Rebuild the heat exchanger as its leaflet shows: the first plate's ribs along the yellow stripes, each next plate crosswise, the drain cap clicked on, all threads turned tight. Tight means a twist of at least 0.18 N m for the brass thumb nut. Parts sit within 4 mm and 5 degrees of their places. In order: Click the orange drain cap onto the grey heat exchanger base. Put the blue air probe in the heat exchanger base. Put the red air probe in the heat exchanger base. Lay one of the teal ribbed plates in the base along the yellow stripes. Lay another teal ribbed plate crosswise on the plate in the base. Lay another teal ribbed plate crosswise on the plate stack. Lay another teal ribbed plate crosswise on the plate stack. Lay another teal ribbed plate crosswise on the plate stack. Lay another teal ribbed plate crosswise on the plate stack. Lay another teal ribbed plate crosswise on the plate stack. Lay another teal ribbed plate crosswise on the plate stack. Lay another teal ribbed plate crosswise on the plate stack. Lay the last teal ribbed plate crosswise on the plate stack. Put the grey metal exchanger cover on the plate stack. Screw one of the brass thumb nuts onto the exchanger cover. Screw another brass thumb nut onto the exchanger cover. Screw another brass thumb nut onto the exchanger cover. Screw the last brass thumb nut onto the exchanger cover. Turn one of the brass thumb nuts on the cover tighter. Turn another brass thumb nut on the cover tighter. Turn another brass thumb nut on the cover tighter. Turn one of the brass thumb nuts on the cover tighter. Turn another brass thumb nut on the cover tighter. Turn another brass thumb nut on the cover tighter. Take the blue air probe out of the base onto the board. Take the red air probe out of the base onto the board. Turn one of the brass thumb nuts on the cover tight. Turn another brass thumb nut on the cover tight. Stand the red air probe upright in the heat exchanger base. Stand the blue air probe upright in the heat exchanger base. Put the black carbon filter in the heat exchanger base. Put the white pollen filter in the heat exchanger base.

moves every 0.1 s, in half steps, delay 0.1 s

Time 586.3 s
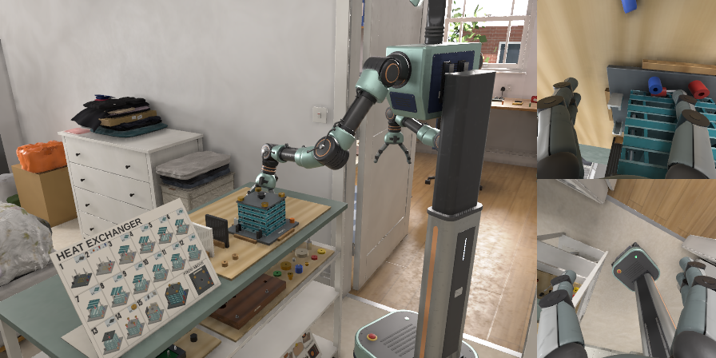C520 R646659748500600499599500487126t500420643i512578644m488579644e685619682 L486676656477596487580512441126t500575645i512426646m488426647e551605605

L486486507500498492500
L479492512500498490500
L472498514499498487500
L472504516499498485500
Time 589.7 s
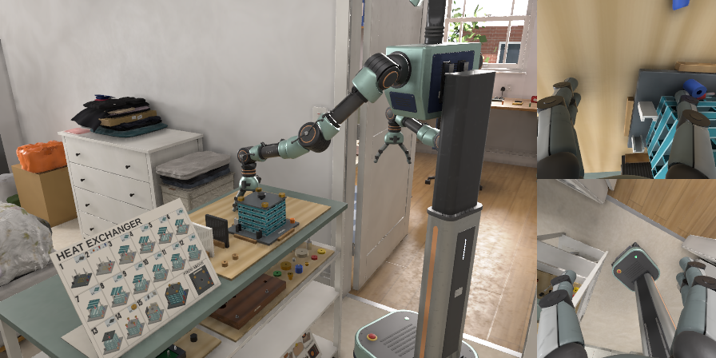C520 R646659748500600499599500487126t500420643i512578644m488579644e685619682 L474681662499599486583493444126t500578644i512426646m488426647e539597630

L513472495500500508500t500498501
L525474491501502513500t500498501
L532478487500502516500
L537484482500502516500
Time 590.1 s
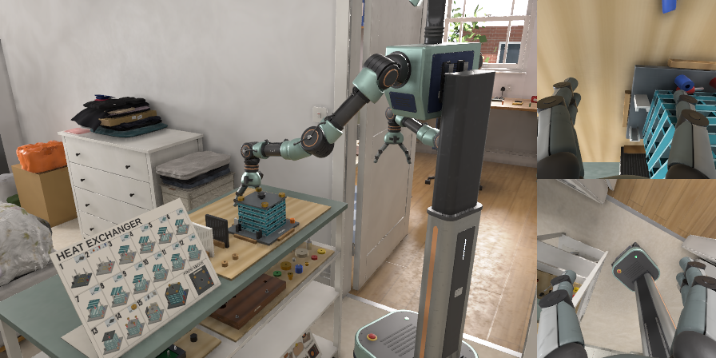C520 R646659748500600499599500487126t500420643i512578644m488579644e685619682 L476676661493599487583498444126t500576645i512426646m488426647e542600621

L537492482500504516500
L533498481501504515500
L527500481501502513500
L518504485500500508500
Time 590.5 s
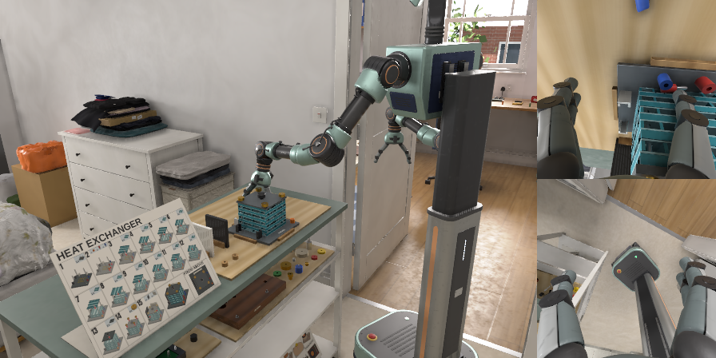C520 R646659748500600499599500487126t500420643i512578644m488579644e685619682 L483674657480597487581509442126t500575645i512426646m488426647e548603607

L512506490499500504500
L507506495
L502506498
L502504498
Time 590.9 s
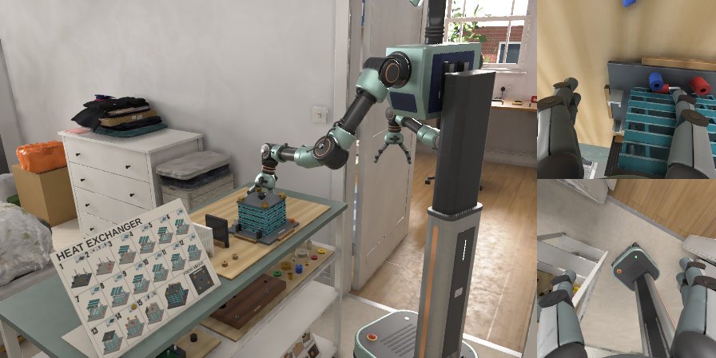C520 R646659748500600499599500487126t500420643i512578644m488579644e685619682 L485675655476596487580512441126t500575645i512426646m488426647e551604603

L502502498
hold
L504498501
hold
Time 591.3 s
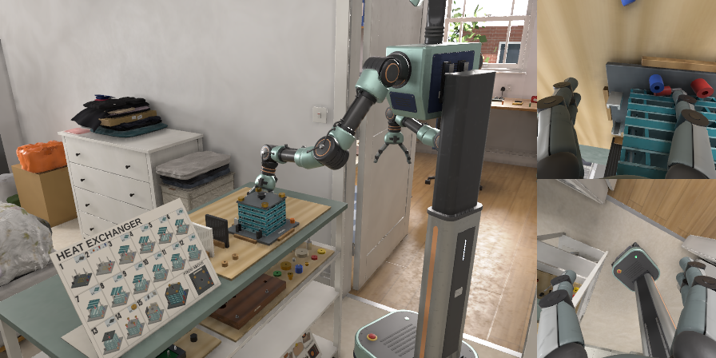C520 R646659748500600499599500487126t500420643i512578644m488579644e685619682 L485677655477596487580512441126t500575645i512426646m488426647e551604604

L505498503
L505498503
L505498503
L505498503
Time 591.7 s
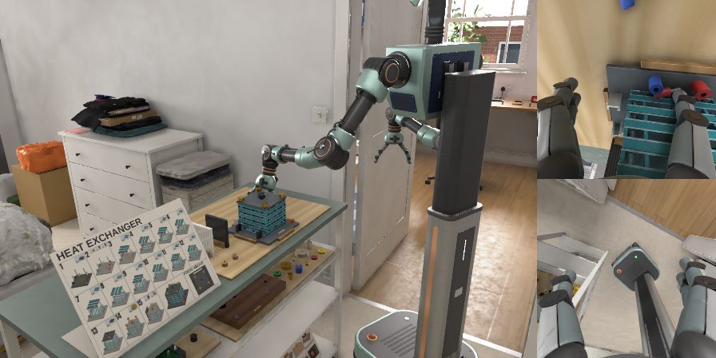C520 R646659748500600499599500487126t500420643i512578644m488579644e685619682 L486677655477596487580512441126t500575645i512426646m488426647e551605604

L505496503
L505496503
hold
L506498501
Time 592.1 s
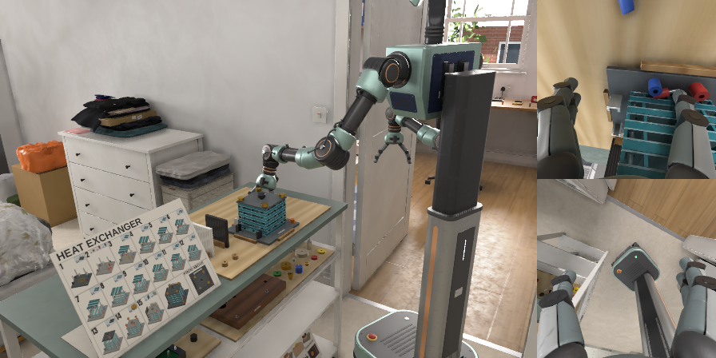C520 R646659748500600499599500487126t500420643i512578644m488579644e685619682 L486677656477596487580512441126t500575645i512426646m488426647e552605605

hold
hold
hold
L502494500
